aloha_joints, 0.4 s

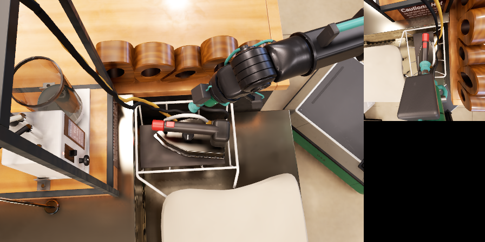R joints -64 99 111 119 -7 -66 13, 427 712 183, 34 43 -84, 78 -62 -1, 40. Torso joints 617. Camera 272 914 951, 19 -20 -96, -74 -67 -1
[-1.110, 1.723, 0.111, 0.119, -0.122, -1.153, 0.233, 1.00, 0.617]

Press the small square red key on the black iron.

[-1.111, 1.729, 0.110, 0.118, -0.123, -1.160, 0.233, 1.00, 0.617]
